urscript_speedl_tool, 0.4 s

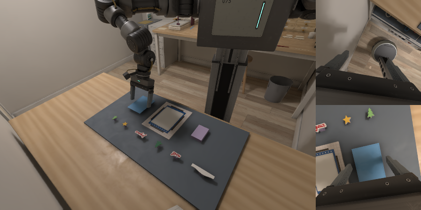R -122 471 610, -20 95 -25, -78 0 62, 100. L 666 240 440, 0 100 0, -92 0 40, 110. Camera 516, -5 64 77, 100 8 0

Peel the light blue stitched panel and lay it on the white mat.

speedl(in_tool([-0.008, 0.002, 0.018, 0.00, 0.00, 0.00]), a=5) # right
rq_move(23) # right
speedl(in_tool([0.000, 0.000, 0.000, 0.00, 0.00, 0.00]), a=5) # left
rq_move(0) # left
